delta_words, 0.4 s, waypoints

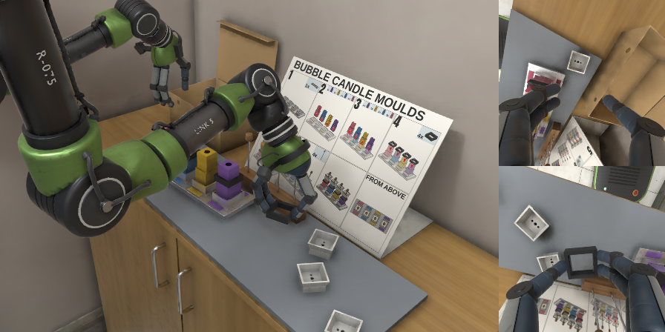R 78 568 746, 0 100 -1, -88 1 48, 40, tips 0 -29 145, 12 28 146, -12 28 146. L -168 512 1131, 13 99 9, 46 -13 88, 63, tips 0 40 145, 12 -39 147, -12 -39 147. Base. Camera 678, 2 54 84, 100 -3 0

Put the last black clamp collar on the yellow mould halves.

R left 100 up 44 away 95 tipaway 1 ccw 41 tipleft 1 close 15t500510497i500492498m500491498 L left 1 away 1 tipaway 0 open 1t500500500i500500500m500500500 B500500500
